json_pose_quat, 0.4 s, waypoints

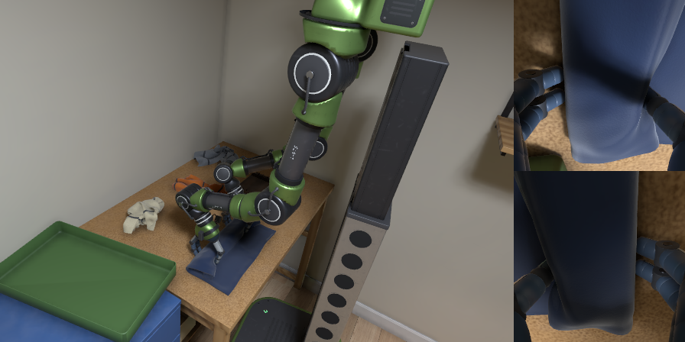R 322 -34 20, -6 0 -100, 99 -13 -6, 63, tips 0 -41 146, 12 39 147, -12 39 147. L 349 164 21, -5 1 -100, -99 13 5, 63, tips 0 41 146, 12 -39 147, -12 -39 147. Base. Camera -36 956 939, 25 -81 -52, -92 -37 13
{"right": {"position": [0.322, -0.034, 0.020], "rotation": [0.020, -0.753, -0.657, 0.020], "gripper": 0.063, "thumb": [0.000, -0.041, 0.146], "index": [0.012, 0.039, 0.147], "middle": [-0.012, 0.039, 0.147]}, "left": {"position": [0.349, 0.164, 0.021], "rotation": [0.017, 0.658, -0.752, -0.022], "gripper": 0.063, "thumb": [0.000, 0.041, 0.146], "index": [0.012, -0.039, 0.147], "middle": [-0.012, -0.039, 0.147]}, "base": [0.000, 0.000, 0.000]}

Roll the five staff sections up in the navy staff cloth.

{"right": {"position": [0.332, -0.035, 0.021], "rotation": [0.019, -0.753, -0.657, 0.019], "gripper": 0.060, "thumb": [0.000, -0.039, 0.146], "middle": [-0.012, 0.039, 0.146]}, "left": {"position": [0.358, 0.163, 0.021], "gripper": 0.061, "thumb": [0.000, 0.038, 0.146], "index": [0.012, -0.040, 0.146]}}
